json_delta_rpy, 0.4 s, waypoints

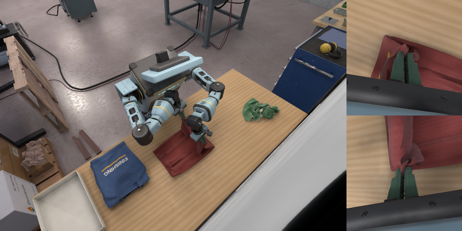R 332 -8 211, 31 21 -93, 9 -98 -19, 4. L 558 -18 193, 29 23 -93, 10 -97 -21, 4. Base. Camera 900 -483 1207, -50 34 -80, 60 80 -3

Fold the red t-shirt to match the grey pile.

{"right": {"position": {"x": 3.7, "y": -41.8, "z": -36.2}, "rotation": {"roll": 1.2, "pitch": 7.5, "yaw": 1.1}, "grip": 0.03}, "left": {"position": {"x": 2.9, "y": -27.6, "z": -35.1}, "rotation": {"roll": 1.0, "pitch": 5.1, "yaw": 0.5}, "grip": 0.02}}
